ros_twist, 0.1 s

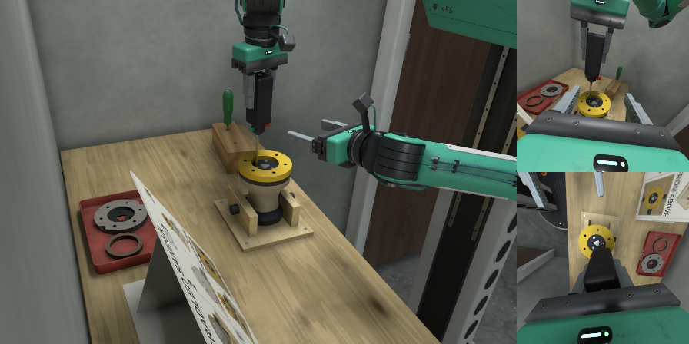R 353 -326 321, 0 1 -100, 100 3 0, 42. L 319 -201 288, 0 -99 -17, -100 0 0, 85. Base. Camera 954 381 710, -56 -65 -52, -77 63 4

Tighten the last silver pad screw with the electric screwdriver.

right_twist: {linear: {x: 0.000, y: 0.000, z: 0.000}, angular: {x: 0.00, y: 0.00, z: 0.00}}
right_gripper: {position: 0.032}
left_twist: {linear: {x: 0.000, y: 0.000, z: 0.000}, angular: {x: 0.00, y: 0.00, z: 0.00}}
left_gripper: {position: 0.085}
cmd_vel: {linear: {x: 0.000, y: 0.000}, angular: {z: 0.00}}
